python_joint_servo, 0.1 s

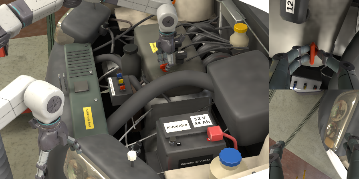R joints 105 14 -82 99 92 -98 -5, 563 49 926, 0 0 -100, 0 100 0, 126, tips 0 -75 146, 12 74 147, -12 74 147. L joints -27 101 7 51 -63 70 -72, 453 795 777, -4 3 -100, 84 -55 -5, 15, tips 0 15 146, 12 -17 146, -12 -17 146. Torso joints 153. Camera 1260 -512 1851, -47 63 -61, 82 57 -4
right.servo_j([1.837, 0.251, -1.435, 1.728, 1.604, -1.706, -0.089])
right.gripper.move(0.126)
right.move_thumb(0.000, -0.075, 0.146)
right.move_index(0.012, 0.074, 0.147)
right.move_middle(-0.012, 0.074, 0.147)
left.servo_j([-0.471, 1.763, 0.128, 0.894, -1.104, 1.226, -1.250])
left.gripper.move(0.015)
left.move_thumb(0.000, 0.015, 0.146)
left.move_index(0.012, -0.017, 0.146)
left.move_middle(-0.012, -0.017, 0.146)
torso.move(0.153)

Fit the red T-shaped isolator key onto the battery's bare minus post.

left.servo_j([-0.467, 1.762, 0.127, 0.893, -1.105, 1.229, -1.251])
left.gripper.move(0.007)
left.move_thumb(0.000, 0.010, 0.146)
left.move_index(0.012, -0.013, 0.146)
left.move_middle(-0.012, -0.013, 0.146)
